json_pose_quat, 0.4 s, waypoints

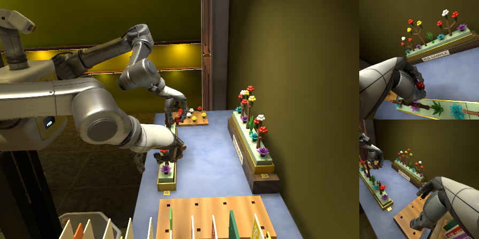R 569 -386 230, -6 33 -94, 91 40 8, 69, tips 12 9 134, 26 93 136, 7 93 135, -11 43 71. L 611 -12 166, 0 1 -100, -88 -47 0, 20, tips 16 -32 134, 25 -68 135, 7 -69 135, -11 -46 64. Base. Camera 640 -918 586, -2 91 -42, 100 0 -5
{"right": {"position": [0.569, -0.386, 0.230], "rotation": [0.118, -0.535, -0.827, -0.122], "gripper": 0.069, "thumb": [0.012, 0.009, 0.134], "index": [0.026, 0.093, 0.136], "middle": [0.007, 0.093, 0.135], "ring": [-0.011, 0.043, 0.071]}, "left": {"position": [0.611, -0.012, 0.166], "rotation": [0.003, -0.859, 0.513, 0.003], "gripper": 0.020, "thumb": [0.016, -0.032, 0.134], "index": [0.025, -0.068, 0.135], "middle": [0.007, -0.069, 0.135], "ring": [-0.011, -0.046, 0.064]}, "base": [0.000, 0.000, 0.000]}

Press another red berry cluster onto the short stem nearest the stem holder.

{"right": {"position": [0.569, -0.387, 0.230], "thumb": [0.011, 0.008, 0.134], "ring": [-0.011, 0.044, 0.071]}, "left": {"position": [0.576, -0.087, 0.165], "rotation": [0.004, -0.863, 0.505, 0.004], "gripper": 0.005, "thumb": [0.016, -0.038, 0.133], "index": [0.026, -0.067, 0.135], "middle": [0.007, -0.067, 0.134]}}
